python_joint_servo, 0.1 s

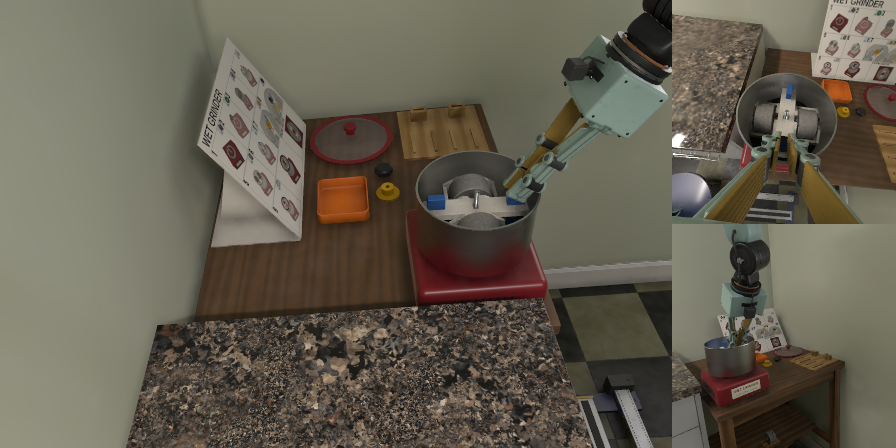R joints -15 39 124 79 31 33, 633 340 218, 1 53 -85, 100 -4 -1, 13. Torso joints 242. Camera -89 592 850, 72 6 -69, -1 -100 -10
arm.servo_j([-0.264, 0.687, 2.172, 1.384, 0.543, 0.569])
arm.gripper.move(0.013)
torso.move(0.242)

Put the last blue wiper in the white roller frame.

arm.gripper.move(0.028)
